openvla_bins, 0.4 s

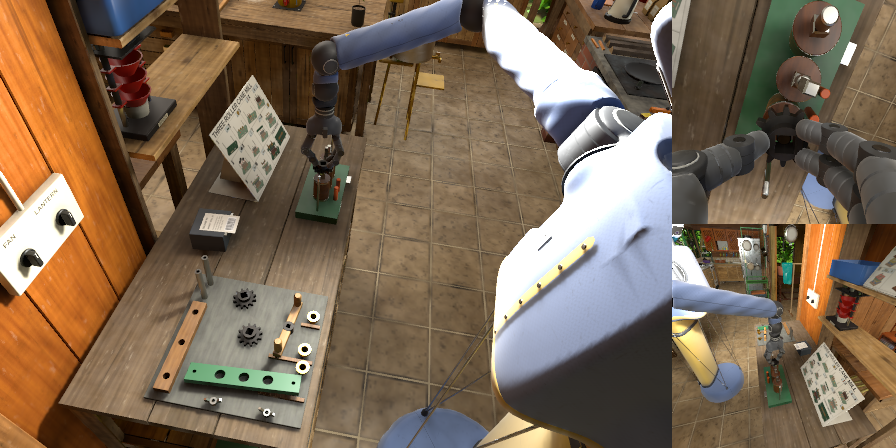R -44 -213 1451, -5 71 70, 99 -4 10, 24, tips 0 -25 176, 15 20 178, -15 22 178. Base. Camera 1116, 7 -68 -73

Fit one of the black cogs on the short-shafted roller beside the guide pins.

127 133 134 128 128 128 15 128 128 128 128 128 128 128 128 128 128 128 128
